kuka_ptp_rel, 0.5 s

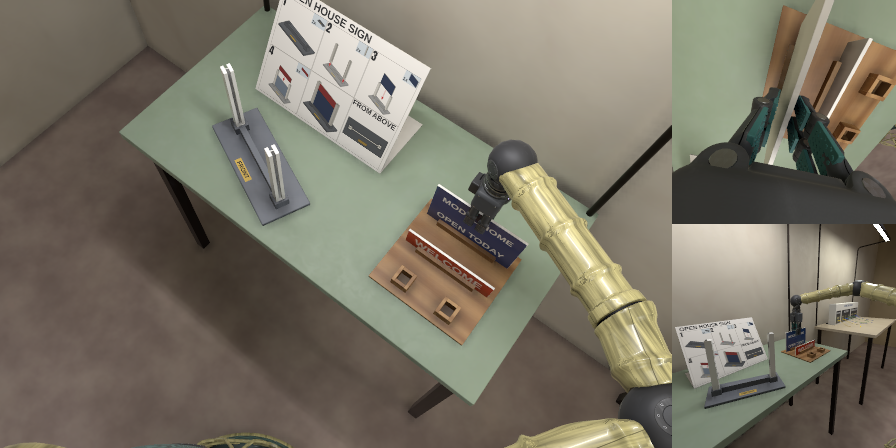R joints 131 68 42 98 -77 -79 -32, 703 -545 125, -1 0 -100, -82 58 1, 22. Torso joints 554. Camera 162 -236 1237, 41 0 -91, 5 -100 2

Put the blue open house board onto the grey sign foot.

PTP_REL {A1 -0.21, A2 0.01, A3 -0.32, A4 0.07, A5 -0.24, A6 0.69, A7 0.05}
GRIP(0.3)
